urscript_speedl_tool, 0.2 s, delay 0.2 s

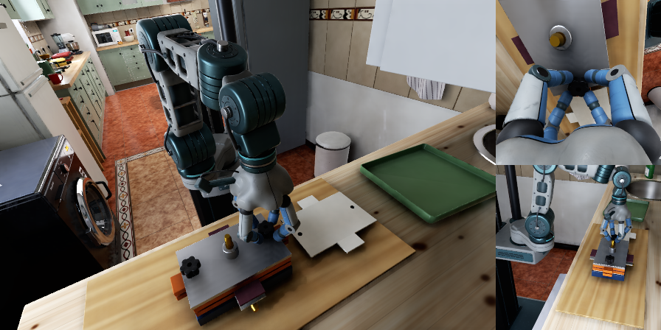R -8 380 316, 0 100 0, 59 0 81, 32, tips 0 -25 157, 28 0 158, 0 26 157, -28 0 158. Base. Camera 484, -7 58 82, 99 11 0

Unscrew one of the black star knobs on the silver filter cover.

speedl(in_tool([-0.002, 0.001, 0.001, 0.00, -0.01, 2.15]), a=5)
rq_move(183)
set_thumb([0.000, 0.011, -0.004])
set_index([-0.006, 0.000, 0.004])
set_middle([0.000, -0.011, -0.003])
set_ring([0.000, 0.000, 0.000])
set_base([0.000, 0.000, 0.00])
